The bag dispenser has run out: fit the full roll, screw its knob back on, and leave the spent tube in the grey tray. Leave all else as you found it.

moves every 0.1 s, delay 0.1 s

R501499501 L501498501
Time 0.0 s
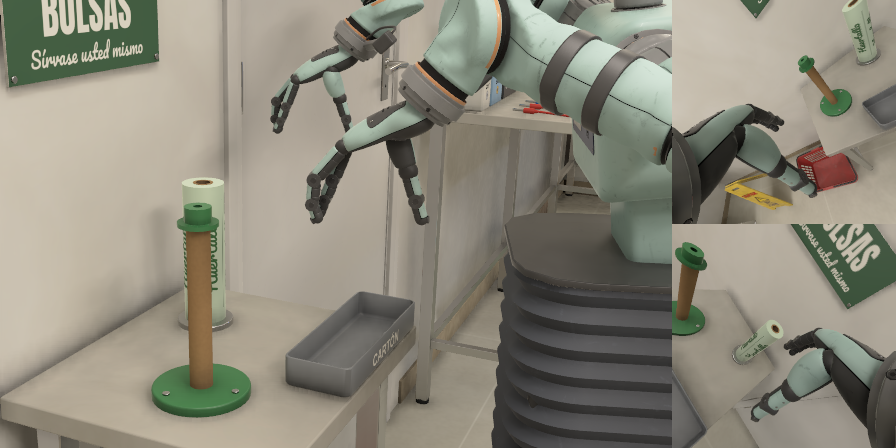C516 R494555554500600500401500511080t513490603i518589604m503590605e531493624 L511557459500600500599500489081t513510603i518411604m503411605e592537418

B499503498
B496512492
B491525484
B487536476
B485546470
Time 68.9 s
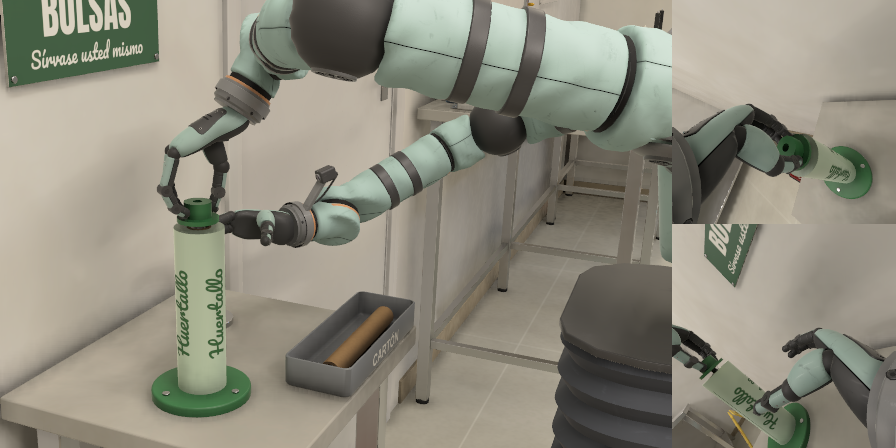C516 R469588530480499402402500520076t512495605i518583605m504584605e564558587 L463568498501600501597498525024t512480604i518444605m503443604e504514431

L501500501500553501500
L501500501500553501500
L502500501500553501500e508514472
L502499502500554500500
L502499501501553500500t502483496i499510497
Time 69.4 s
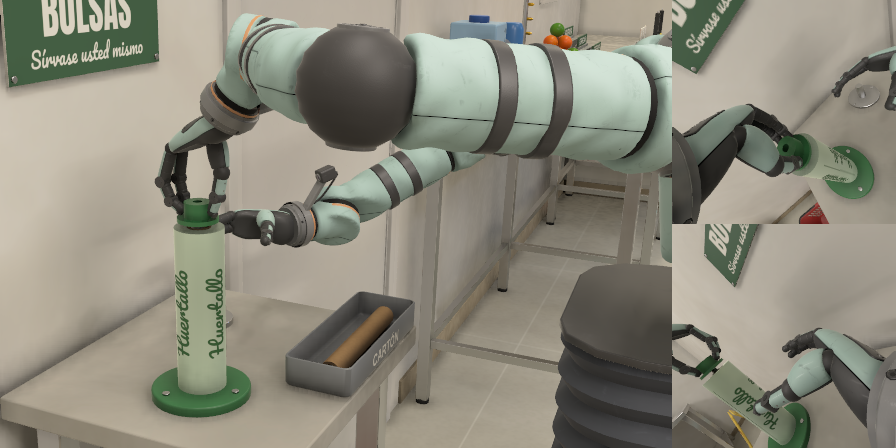C516 R469588530480499402402500520076t512495605i518583605m504584605e564558586 L463568498501600499580499440024t512480604i518444605m503443604e507522414

L502498501501552501500
L502498501501553501500t502484496i499509497m500504499
L502497501501553500500i500509498
L503497501500554499500t501485496
L503497501500554499500i500509498
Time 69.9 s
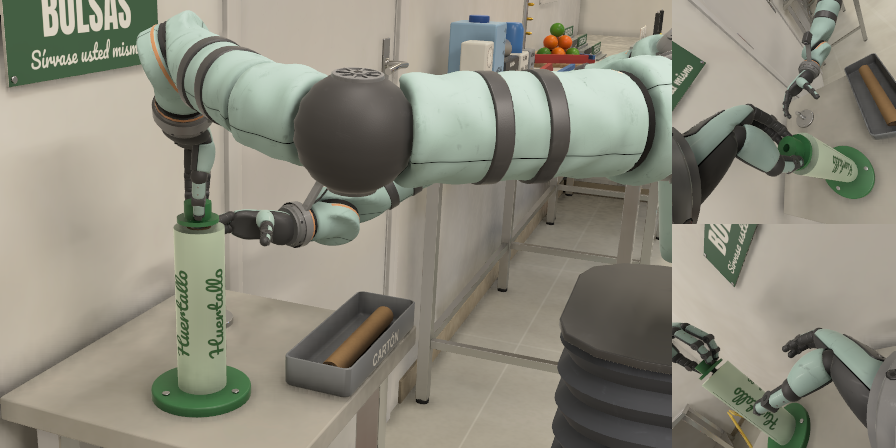C516 R469588530480500402402501520076t512495605i518583605m504584605e564558587 L463568498500600499494499400024t513481604i518444605m503444605e505531421

L503496501501553500500m501503499
L504496501501551500500t500489497i499506498e494501562
L504497501500539500500t500496500i500502500m500501500e498499555
L504497501500524501500t500501500i500499500m499500500
Lt499501500m499498500
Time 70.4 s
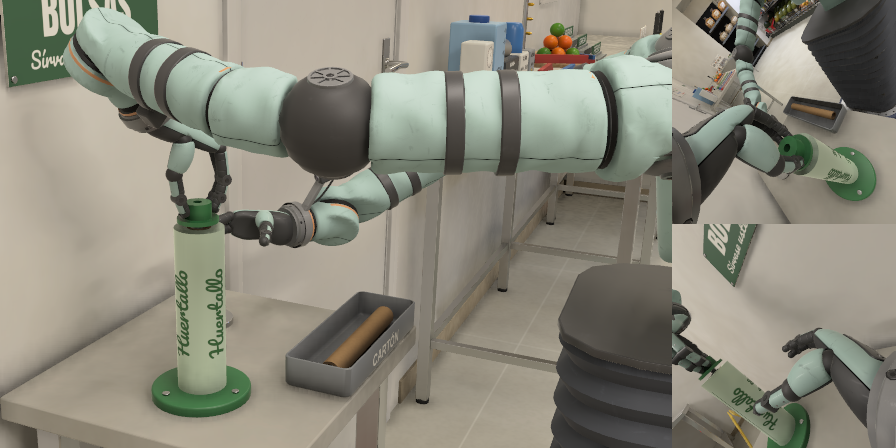C516 R469588530480499402402501520076t512495605i518583605m504584605e564558587 L464567498500600500421500438026t514482605i518443606m503444605e503531445

L503497500499497500500t499501500i500498500m500497500
L502498500499476500500t499501500i500497500m500497500
L501499500500456500500t499502499i500496500m500496500
L501499500501447500500
L501498499501446501500
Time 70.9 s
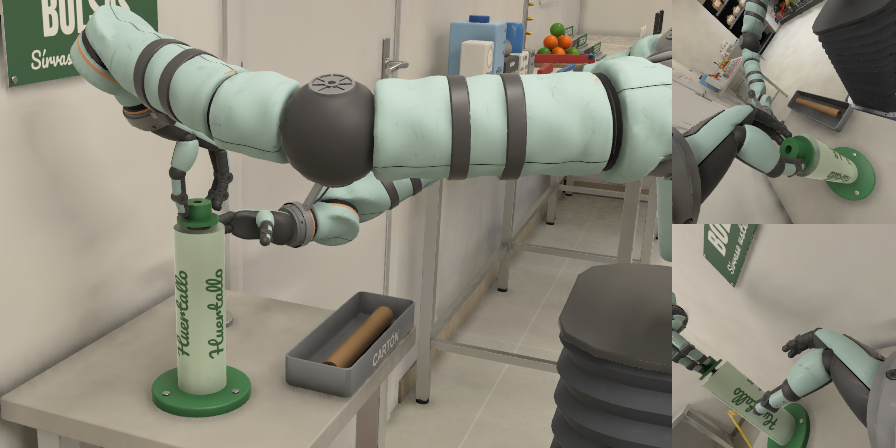C516 R469588531480499402402501520076t512495605i518583605m504584605e564558587 L464567498500600499452499412034t513486604i518439606m503439605e504535428

L501497500501446501500i500498500
L500498501501446500500t500499500m501499500
L500498501501446500500
L501498501501446501500
L501498501501446500500t500499501
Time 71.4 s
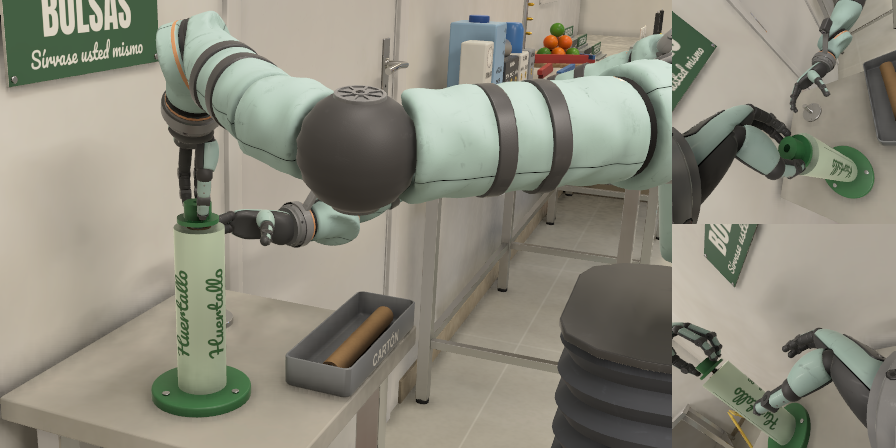C516 R469588530480499402402500520076t512495605i518583605m504584605e564558587 L463567498500600499550499413036t513486604i518437606m504438605e508529412

L501498500501446500500
L501498500500445501500
L500498501500445501500
L500497501500445501500
L501498500499446500500e493478547
